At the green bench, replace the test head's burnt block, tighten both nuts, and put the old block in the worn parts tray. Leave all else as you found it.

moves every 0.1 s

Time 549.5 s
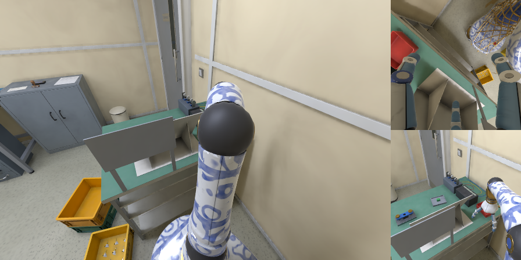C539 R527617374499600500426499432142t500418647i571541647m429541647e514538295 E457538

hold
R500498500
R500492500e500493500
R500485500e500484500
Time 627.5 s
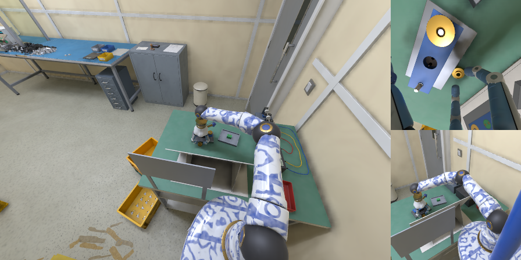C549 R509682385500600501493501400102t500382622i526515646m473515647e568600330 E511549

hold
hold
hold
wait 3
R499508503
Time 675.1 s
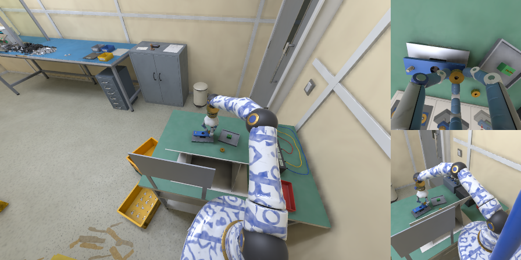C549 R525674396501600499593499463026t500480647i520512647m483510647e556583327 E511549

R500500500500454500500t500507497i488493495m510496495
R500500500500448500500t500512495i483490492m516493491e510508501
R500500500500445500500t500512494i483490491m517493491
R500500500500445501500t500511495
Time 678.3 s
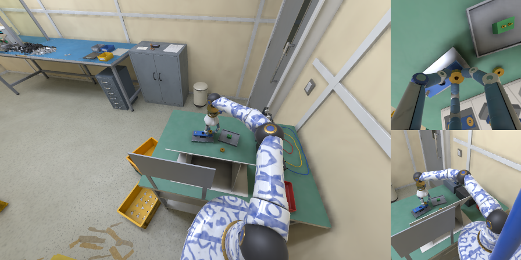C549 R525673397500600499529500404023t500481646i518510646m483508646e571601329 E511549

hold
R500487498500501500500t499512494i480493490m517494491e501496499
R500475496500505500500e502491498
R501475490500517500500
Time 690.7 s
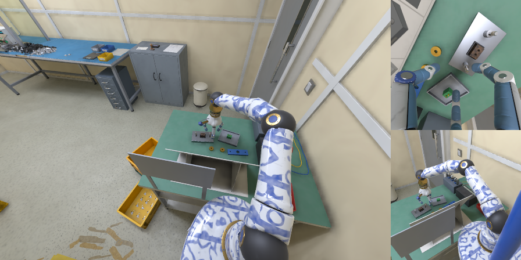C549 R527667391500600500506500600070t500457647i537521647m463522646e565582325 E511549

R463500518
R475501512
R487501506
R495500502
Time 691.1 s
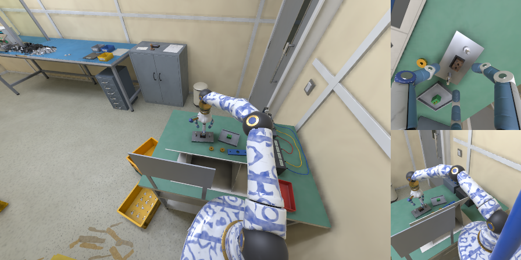C549 R515668397500600500506500600070t500457647i537521647m463522646e555588329 E511549

hold
hold
hold
hold
R500510499t500505500i495497500m504497501
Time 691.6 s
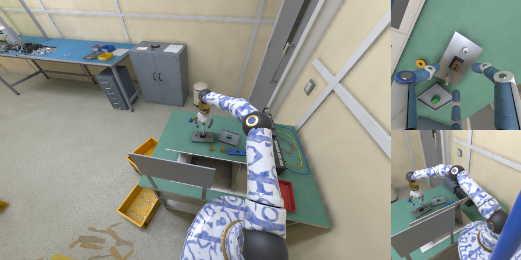C549 R515668397500600500506500600070t500457647i537521647m463522646e554587329 E511549

R500520499m508495501
R500525500t500505500i495497500m504497500
R501525499t500506500i495497500m505497500
R501520499t500501499i498499499m502499499
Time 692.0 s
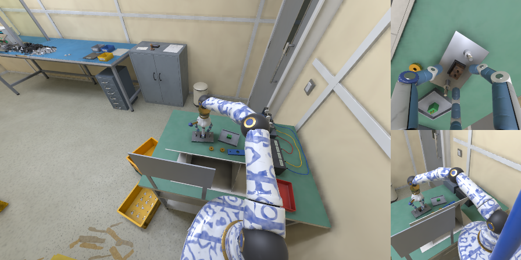C549 R515678397500600500506500600057t500463647i531518647m469518647e554592331 E511549

R500513499t500505499i493496498m508495498
R499506500t500502500i498499500m502499500
Rt500506499i494496499m506497499
Rt500500501i501501501m498501501
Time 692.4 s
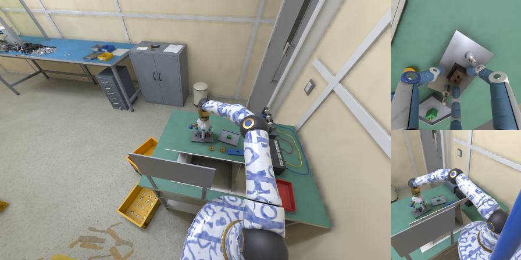C549 R515681397500600500506500600047t500468646i527515646m474515646e554593331 E511549

hold
Rt500501501i499500501m501499501
Rt500508500i493496500m507496500
Rt500513500i490494500m511494500
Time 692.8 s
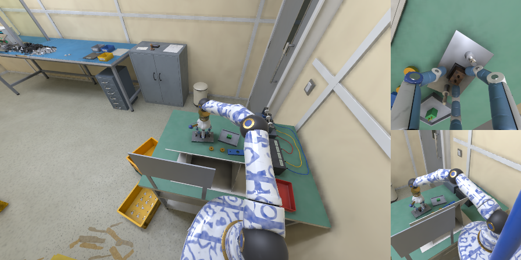C549 R515681397500600500506500600039t500472647i524514647m477513647e554593331 E511549

Rt500513500i489494500m511494500
Rt500510499i498499499m501499499
Rt500500498i494497497m505498497
R500501499t500501497i490495494m510495494
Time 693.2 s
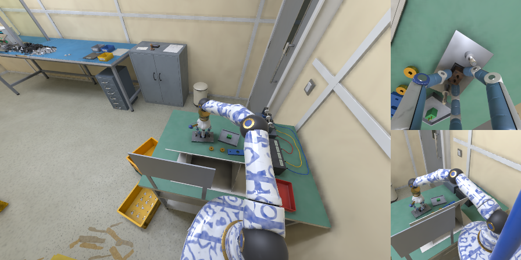C549 R515681397500600501506499600030t500481646i522512647m478512647e554593331 E511549

Rt500504496i486493493m514493493
hold
Rm513494495
Rt500503499
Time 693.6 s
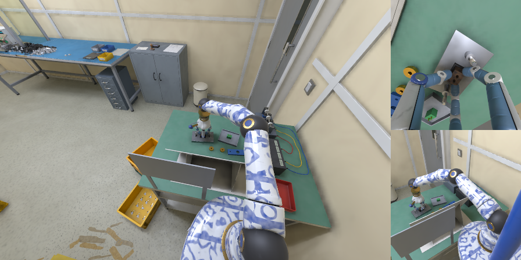C549 R515681397500600501506499600028t500483644i522511646m479510646e554593331 E511549

hold
hold
R500486499i487495495m513495495
R502472498e504487495
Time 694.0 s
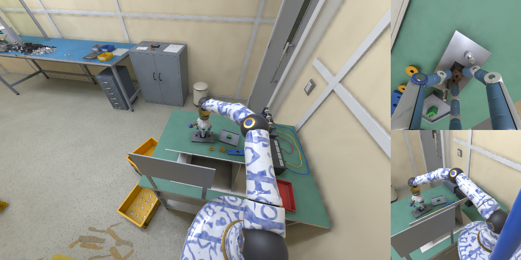C549 R515677397500600501506499600028t500482645i522510646m479510646e554592330 E511549

R509464495500503500500e511481492
R519465492500507500500
R530475487500511500500m514496495
R540485483499514500500
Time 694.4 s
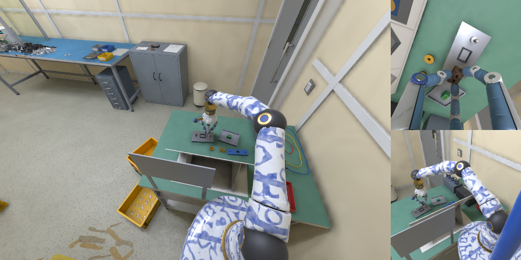C549 R524665392500600501518499598028t500482645i522510646m479510646e562582326 E511549

R547491480499517500500
R549493478499519500500e533479477
R551493478499519500500e532481475
R552493478499518500500e528482474
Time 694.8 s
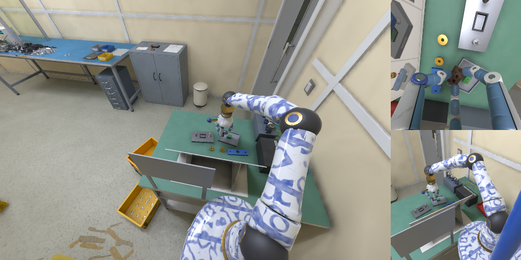C549 R546662383500600501544499590028t500482645i522510646m479510646e575572315 E511549

R552492477499518500500i486496495e525482472
R552490477499518500500e522483471
R552490478500519500500e520484472
R551492478499519500500e518487473
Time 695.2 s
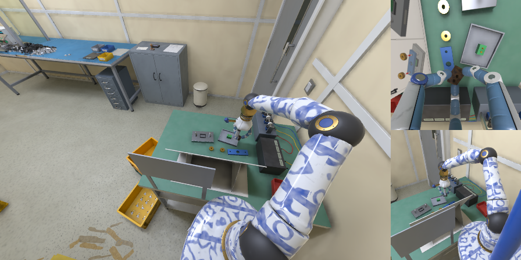C549 R568658373500600501567499574028t500482645i522510646m479510646e585564303 E511549

R550493477499518500500
R549494475499518500500
R547495471499519500500i486497495
R546495467500519500500e510487470
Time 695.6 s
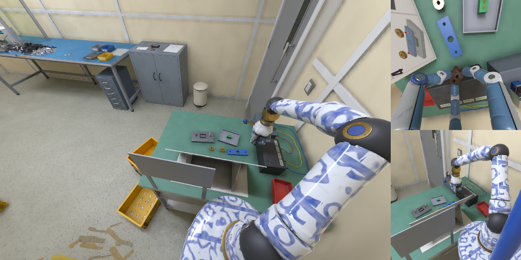C549 R589656362500600500585500553027t500482644i522510646m479510646e591558291 E511549

R543494462500519499500e507486467
R539493458499519500500e503485467
R534494457499518500500e499485468
R532497457499518500500e497486470
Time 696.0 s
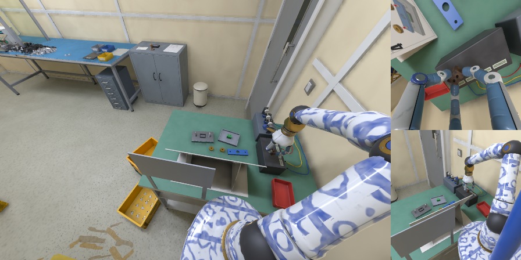C549 R605653344501600501596499527027t500482644i522510646m479510646e593551276 E511549

R530501455499519500500e496487472
R528505452499520500500e495488473
R521510450499520500500e493489475
R514514449500520500500e491490478
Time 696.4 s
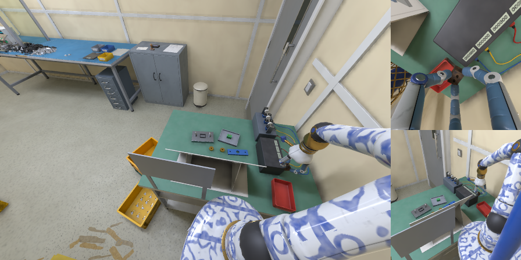C549 R615657323500600500600500498027t500482644i522510646m479510646e590546264 E511549

R506519449500519500500e490491481
R501522450499518500500e491493485
R497519459499515500500m515497495e494495489
R496514470499512500500
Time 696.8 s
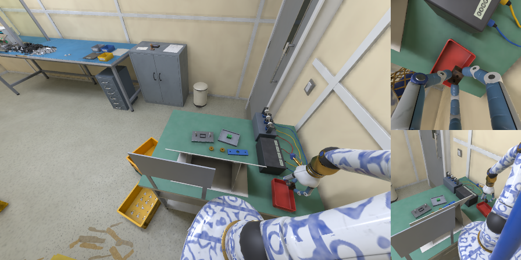C549 R615665304500600500596500473027t500482644i522510646m479510646e587543257 E511549

R498508484
Rm515497494
R500500500
R500500500
hold
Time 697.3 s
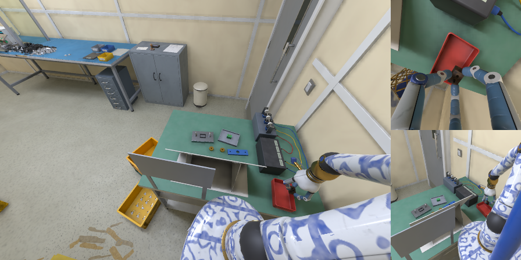C549 R615666302500600499595500470027t500482644i522510646m479510646e587543257 E511549

Ri485497495
hold
hold
R496515501500501500500t500508496i479494490m521493490
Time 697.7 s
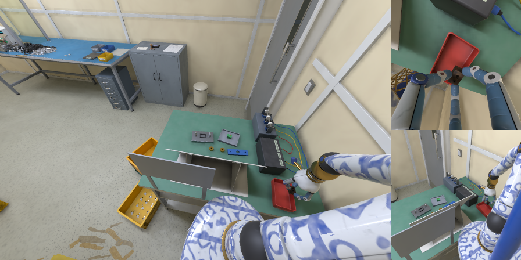C549 R615667302501600499595499470027t500483644i522510646m479510646e587543257 E511549

R493530502500502500500t500514493i472490485m528489484
R494538502i472489484
R497537500i472489484m529489483
R499528499
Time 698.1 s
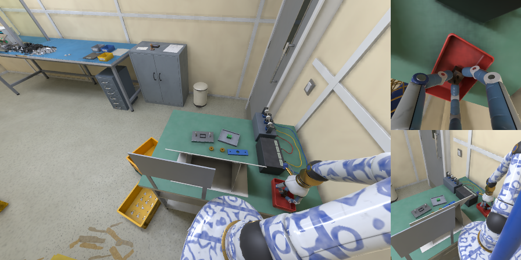C549 R613683302500600499595500469025t500485644i521510646m479510646e595550264 E511549

R499516500
R499507500
Rm529490484
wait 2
Rt500491500i506504499m494504499
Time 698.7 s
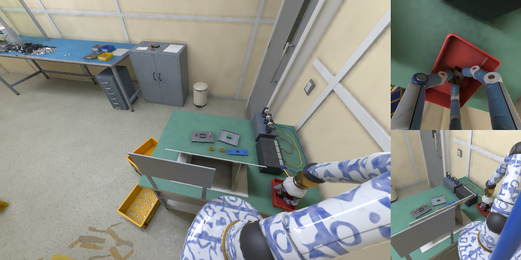C549 R613686302500600499595499469025t500485643i521510646m479510646e597552267 E511549

Rt500491499i505503498m495503498
Rt500491499i505503498m495503498
Rt500496501i507505500m492504500
Rt500500502i505503501m495503501
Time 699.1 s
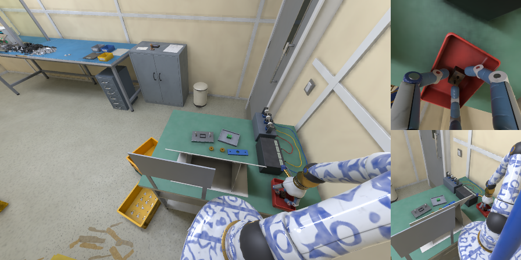C549 R613686302500600499595500469040t500476642i527514644m474513644e597552267 E511549

Rt500504503i502501502m498501502
Rt500507502
Rt500502501i499500501m501500501
Rt500496501m501501501
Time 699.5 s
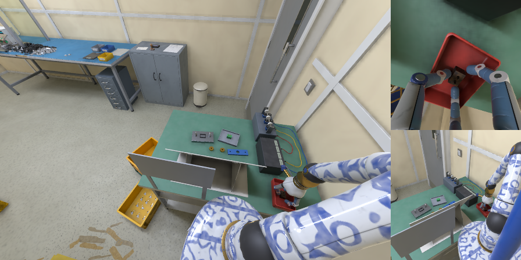C549 R613686302500600499595500469040t500481645i529515646m471514646e597552267 E511549

Rt500494501i499501501
Rt500495501
hold
R500499500t500496501
R501493501t500495501e498497493
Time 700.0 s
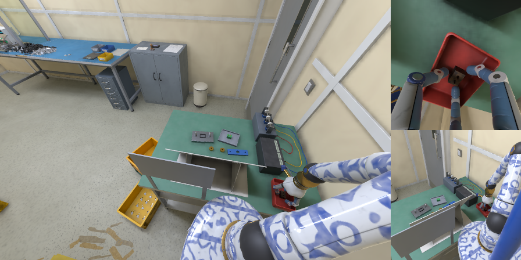C549 R613686302500600499595500469044t500475646i528516647m472516647e597552267 E511549

R501486501t500494501e495494489
R500480499t500498500
R500475499t500502500
R501470499
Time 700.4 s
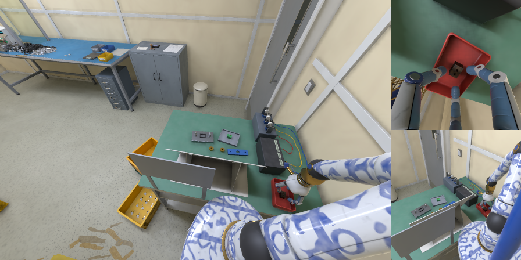C549 R613677302501600499595499469047t500471647i528516647m472516647e592547262 E511549

R501469499
R501480500
hold
hold
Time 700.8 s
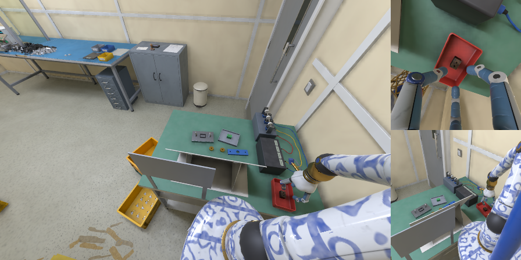C549 R613669302501600499595499469045t500473647i528516647m472516647e587543258 E511549

R500500500
R500499501t500495500i499500500m501500500
R501494506500497500500t500493500i501501500m499501500
R502487512500494500500
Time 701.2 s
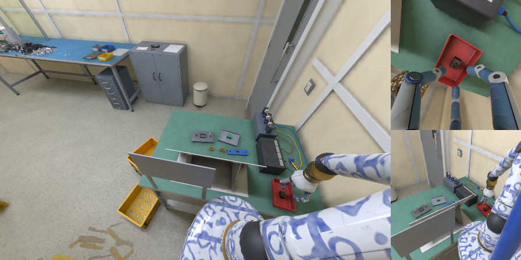C549 R613668303500600499595500470048t500469647i528516647m472516647e587543258 E511549

R504477522500489500500e498499498
R506469531500484500500
R502470540500481500500
R495476546500479500500
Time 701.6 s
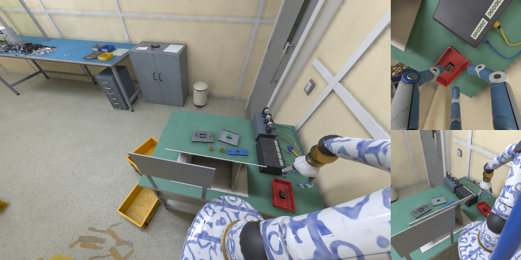C549 R615656315501600499600499491051t500466647i529517647m471516647e586543259 E511549

R489486549500479500500
R484495550501480500500e516514523
R480500551501481500500
R479501551500481500500
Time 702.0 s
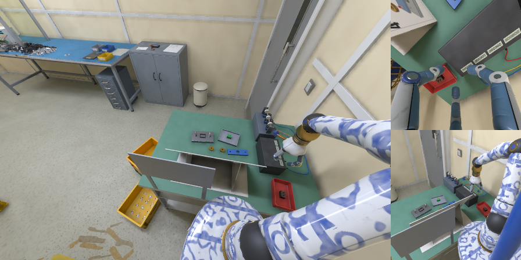C549 R609653337501600500598499522051t500466647i529517647m471516647e592549270 E511549

R478501551500481500500
R478502550501481500500
R476503548501481500500e506522534
R474505546501481500500
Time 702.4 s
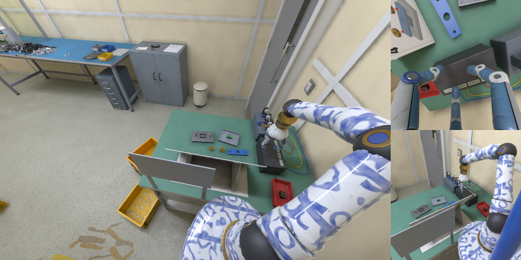C549 R599654358501600499587500548052t500466647i529517647m471516647e595558285 E511549

R471508543501480500500
R468511540501480500500
R465513538501481500500
R462515536501481500500
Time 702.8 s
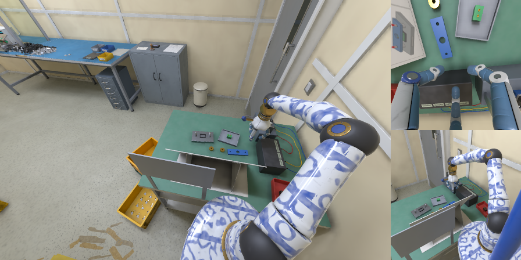C549 R586658376500600499570500572052t500466647i529517647m471516647e592568301 E511549

R460517536501481500500e486526533
R460517535501481500500e483528533
R463516534501482500500e480527529
R468515530501483500500e478525527
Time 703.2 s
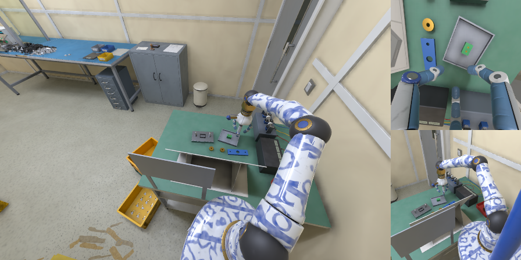C549 R569665391500600499547501588052t500466647i529517647m471516647e584580316 E511549

R477514521501488500500e484519518
R485511512502493500500e491512510
R493506505
R498501501501499500500
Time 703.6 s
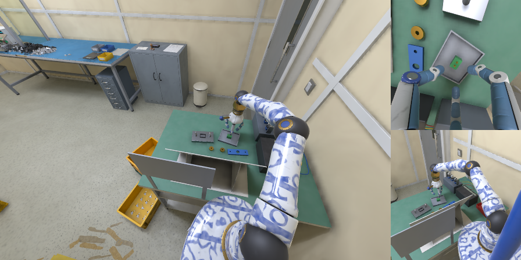C549 R562670397500600500536500593052t500466647i529517647m471516647e579586321 E511549

hold
hold
hold
R497510497500502500500
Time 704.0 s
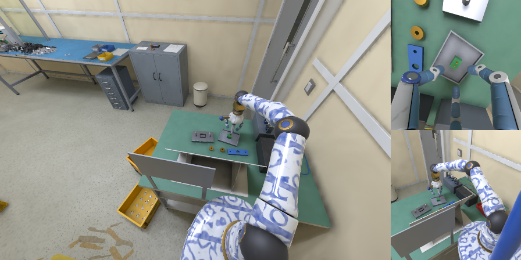C549 R562670397500600501535499594052t500466647i529517647m471516647e579586321 E511549

R495521495500504500500
R496528496500504500500
R498530497
R500523498
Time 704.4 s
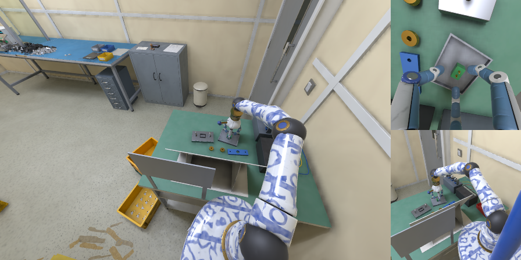C549 R560681396500600500540500592052t500466647i529517647m471516647e579589323 E511549

R500514499
R500507499
R500502500
hold
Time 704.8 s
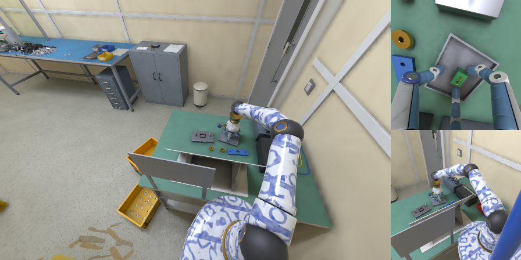C549 R560685395500600500540500592052t500466647i529517647m471516647e579591323 E511549

hold
Rt500507500i495497500m505497500
Rt500513500i490494500m510495500
Rt500513500i489494500m511494500
Rt500514500i489493500m511494500
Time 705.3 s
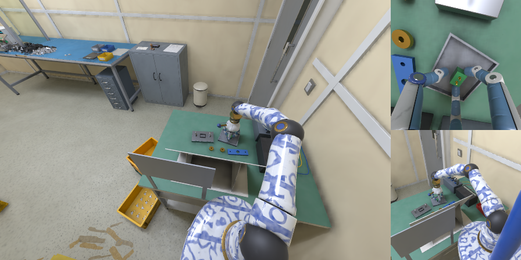C549 R560685395500600501540499592034t500477647i523513647m477513647e579591323 E511549

Rt500502499i497499499m503499499
Rt500502497i493497496m507498496
Rt500503496i488496493m511495493
Rt500506496i486494493m513494493
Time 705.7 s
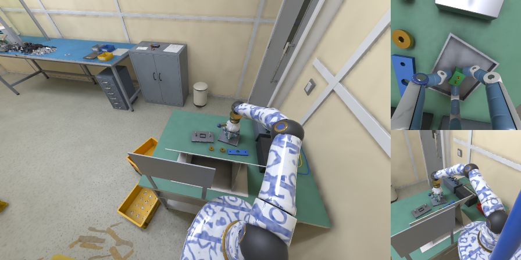C549 R560685395500600500540499592027t500483645i522509646m478510646e579591323 E511549

hold
Rm513497495
Rt500503499
hold
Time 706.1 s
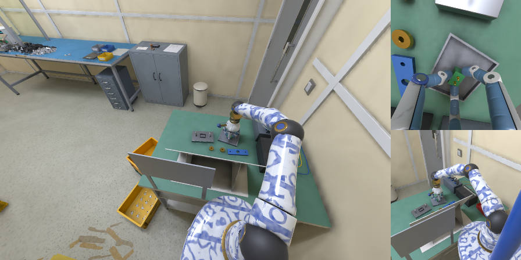C549 R560685395500600500540499592026t500484644i521509646m478509646e579591323 E511549

hold
R500487500i487497495e502495498
R498473500e501488496
R490462500500498500500e496482495
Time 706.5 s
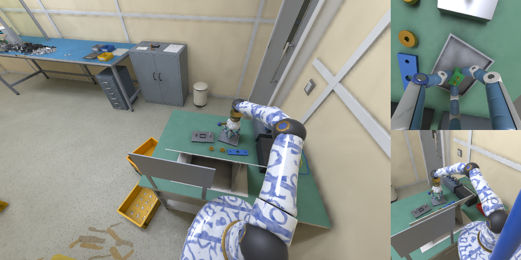C549 R560679395500600501540499592026t500484644i521509646m478509646e580589322 E511549

R479460500500496500500e490481497
R466469500500493500500e484486502
R456482501499490500500e478494506
R450492502499489500500e474500510
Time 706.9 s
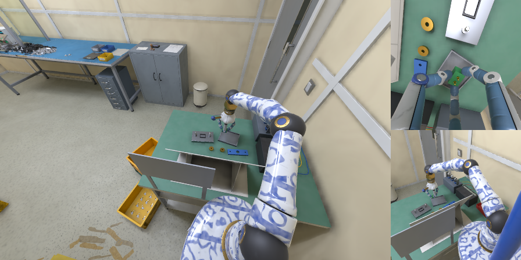C549 R547666396500600501530499595026t500484644i521509646m478509646e573582322 E511549

R448497502500489500500e473503511
R448499501500489500500e473505510
R449501501500489500500e472507510
R456505501500491500500e474509509
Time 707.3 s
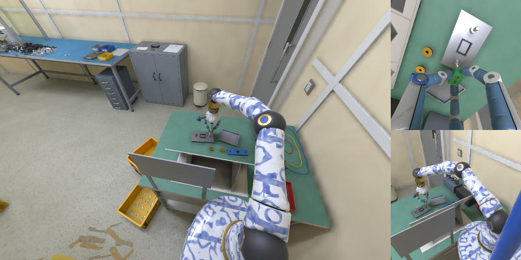C549 R525666396501600500514500599026t500484644i521509646m478509646e561585327 E511549

R466510501500493500500m513498496
R480517501501495501500
R490521501m513498495
R497514501m514497495
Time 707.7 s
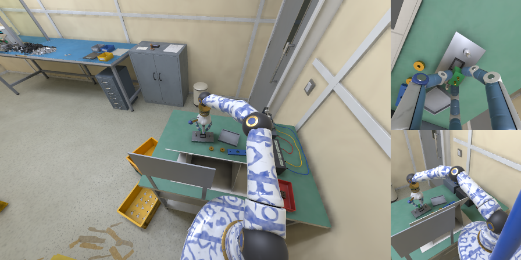C549 R514672397500600501506499600026t500484644i521509646m478509646e555589330 E511549

R499505500500500500500
hold
hold
hold
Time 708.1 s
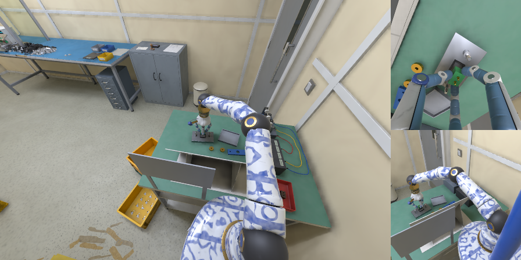C549 R514674397500600501506499600026t500484644i521509646m479509646e554590330 E511549

R502510501500501500500i486498495
R503519501
R502515501500501500500
hold
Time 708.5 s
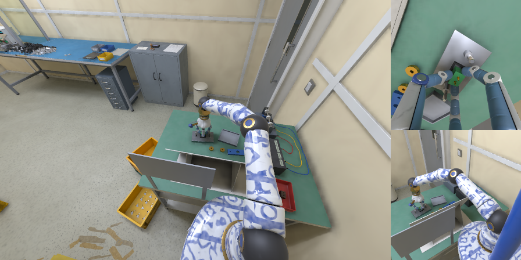C549 R515679397500600500508500600026t500484644i521509646m478509646e554593331 E511549

R500500499
hold
hold
hold
R499500500500499500500
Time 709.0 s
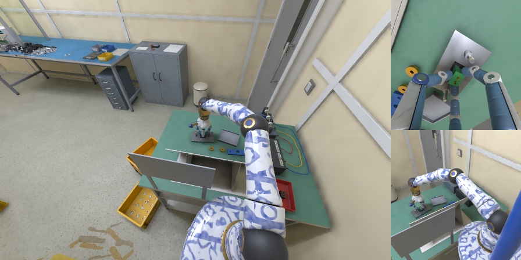C549 R515679397500600501508499600026t500484644i521509646m478509646e554593331 E511549

R499501500
R500503500
R500504500
R500505500
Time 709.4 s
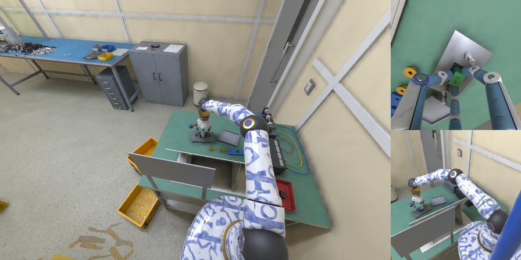C549 R515681397500600500507499600026t500484644i521509646m478509646e554593331 E511549

R500505500m514498495
R500503500
hold
hold
Rt500501500i493499498m507499498
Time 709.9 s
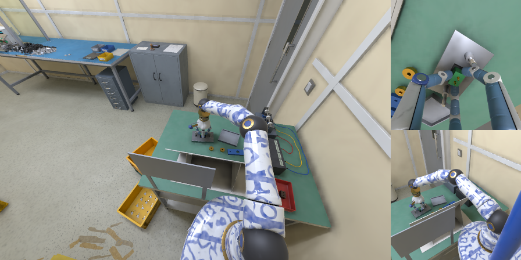C549 R515682397500600501507499600026t500484644i521509646m478509646e554594331 E511549

Rt500501500i499500500m501500500
Rt500499500i501501500m499501500
Rt500498500i501501500m499501500
Rt500497500i502501500m498502500
